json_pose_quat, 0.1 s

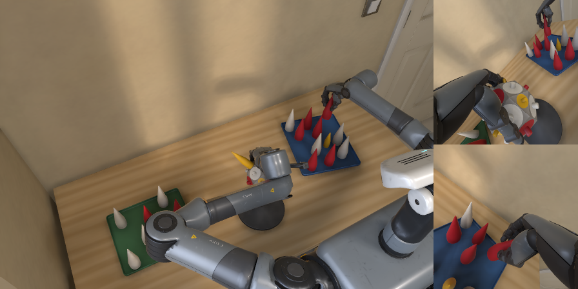R 692 -447 139, -3 7 -100, 100 -1 -3, 19, tips 17 29 123, 25 63 125, 6 65 125, -13 41 58. L 481 6 247, 0 -1 -100, -95 31 0, 96, tips 16 20 119, 29 -106 123, 6 -105 124, -17 -100 121. Base. Camera -67 445 1253, 56 -27 -78, -47 -88 -3
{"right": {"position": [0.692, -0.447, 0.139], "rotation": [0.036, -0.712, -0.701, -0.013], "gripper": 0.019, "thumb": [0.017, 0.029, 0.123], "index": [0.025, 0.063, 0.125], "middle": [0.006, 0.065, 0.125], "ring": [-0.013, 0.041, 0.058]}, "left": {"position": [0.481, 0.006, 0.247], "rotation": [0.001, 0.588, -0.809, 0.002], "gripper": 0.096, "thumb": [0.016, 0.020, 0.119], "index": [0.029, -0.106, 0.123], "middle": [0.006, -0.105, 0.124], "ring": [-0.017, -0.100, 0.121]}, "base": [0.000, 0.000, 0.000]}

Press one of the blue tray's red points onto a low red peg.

{"right": {"position": [0.672, -0.445, 0.188], "rotation": [0.143, -0.723, -0.674, -0.050], "gripper": 0.004, "thumb": [0.020, 0.055, 0.114], "index": [0.024, 0.050, 0.120], "middle": [0.006, 0.051, 0.119], "ring": [-0.013, 0.041, 0.057]}, "left": {"position": [0.481, 0.007, 0.245], "rotation": [0.002, 0.590, -0.807, 0.000], "gripper": 0.093, "thumb": [0.017, -0.005, 0.124], "index": [0.027, -0.079, 0.127], "middle": [0.006, -0.087, 0.125], "ring": [-0.017, -0.094, 0.121]}}
